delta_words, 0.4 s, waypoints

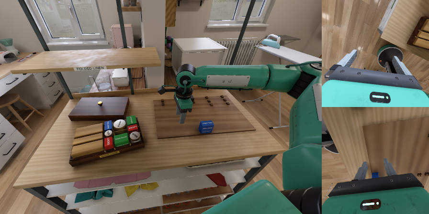R 91 432 456, -1 100 0, -17 0 99, 50. L -580 273 169, 0 100 0, 92 0 38, 110. Base. Head -23 39. Camera 541, 0 63 77, 100 0 0

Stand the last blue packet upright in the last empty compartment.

R right 131 down 9 cw 3 L right 1 tipaway 0 B500500500
